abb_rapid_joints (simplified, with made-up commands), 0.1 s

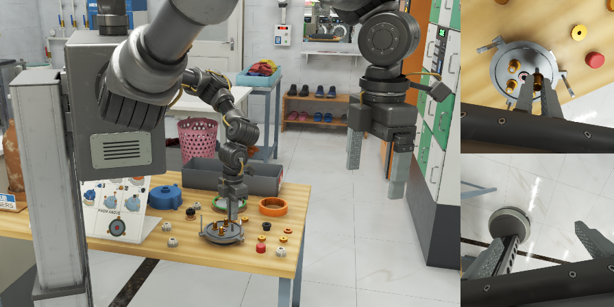R joints -18 131 19 112 -69 33 132, 416 -480 504, 0 0 -100, 0 -100 0, 110. L joints 70 33 -111 109 -64 -26 -1, 390 227 89, 0 0 -100, 27 -96 0, 13. Torso joints 894. Base. Camera 30 -1045 765, 25 91 -33, 96 -26 1
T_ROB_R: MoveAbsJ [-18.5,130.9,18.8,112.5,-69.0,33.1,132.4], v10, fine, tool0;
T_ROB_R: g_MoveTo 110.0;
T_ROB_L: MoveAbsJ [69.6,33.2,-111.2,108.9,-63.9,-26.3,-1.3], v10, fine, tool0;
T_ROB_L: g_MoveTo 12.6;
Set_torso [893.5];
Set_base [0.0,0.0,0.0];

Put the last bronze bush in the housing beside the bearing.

T_ROB_R: MoveAbsJ [-18.5,130.8,18.8,112.4,-69.0,33.2,132.3], v10, fine, tool0;
T_ROB_L: MoveAbsJ [69.2,33.1,-111.2,108.4,-63.4,-26.6,-1.9], v30, fine, tool0;
T_ROB_L: g_MoveTo 0.0;
Set_base [-0.1,0.0,0.0];
